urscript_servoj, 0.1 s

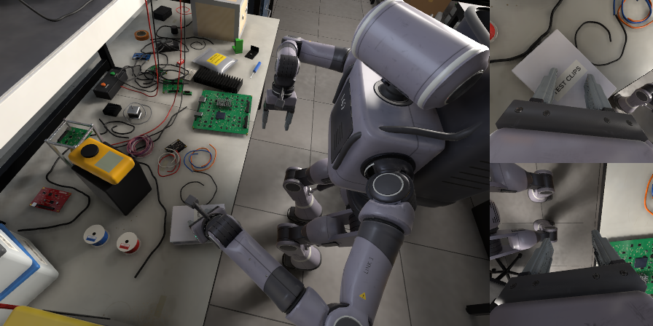R joints 78 25 -68 119 -90 99 -7, 326 -48 902, -3 20 -98, 99 17 0, 70. L joints 54 72 -60 107 -96 53 -8, 492 316 821, 46 -37 -81, -62 -78 0, 50. Torso joints 278. Camera 355 573 1536, 6 -56 -82, -98 -20 7
servoj([1.3641, 0.4351, -1.1881, 2.0841, -1.5711, 1.7200, -0.1261]) # right
rq_move(66) # right
servoj([0.9408, 1.2557, -1.0533, 1.8597, -1.6817, 0.9182, -0.1476]) # left
rq_move(119) # left
set_torso([0.278])

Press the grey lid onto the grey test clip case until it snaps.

servoj([1.3656, 0.4321, -1.1881, 2.0778, -1.5694, 1.7214, -0.1284]) # right
servoj([0.9303, 1.2473, -1.0636, 1.8450, -1.6816, 0.9167, -0.1546]) # left
rq_move(120) # left
